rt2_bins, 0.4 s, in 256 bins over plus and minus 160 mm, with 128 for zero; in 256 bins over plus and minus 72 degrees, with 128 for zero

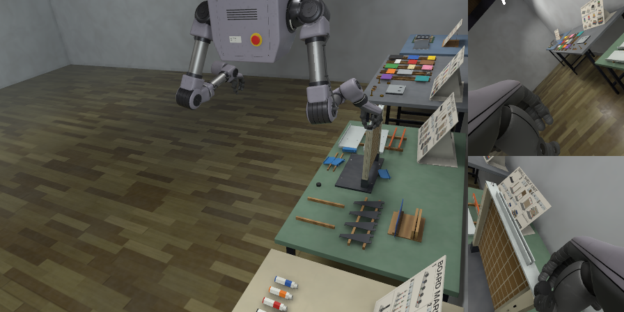R 298 -401 340, 0 1 -100, 58 -82 -1, 17, tips 14 31 124, 22 63 125, 5 63 125, -12 42 57, -27 38 52. L 350 306 435, 26 11 -96, -96 12 -24, 25, tips 15 -27 124, 22 -67 125, 5 -66 125, -11 -40 66, -27 -38 59. Base. Camera -1293 -675 1095, 73 47 -49, 49 -87 -10

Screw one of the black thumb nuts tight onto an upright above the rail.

0 128 128 128 128 128 49 249 128 125 129 129 129 129 128 129 128 128 129 128 128 129 127 128 128 128 128 128 128 189 128 128 128 128 128 128 128 128 128 128 128 128 128 128 128 128 128 128
